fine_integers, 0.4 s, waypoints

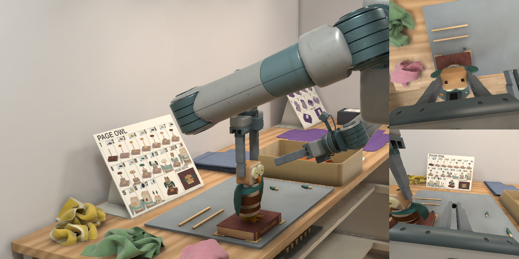R 497 -253 179, 91 4 -40, 1 -100 -8, 14. L 512 -67 195, -1 0 -100, 4 -100 0, 72. Base. Camera -331 1461 680, 55 -81 -20, -83 -55 -3
49678,-25293,17894,-25766,550,-16780,1393,51193,-6664,19511,31383,597,-107,7175,0,0,0

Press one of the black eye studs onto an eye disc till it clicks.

44487,-13050,19137,-22551,-249,-21524,49,51201,-6646,19516,31390,604,-117,6150,-4,2,2
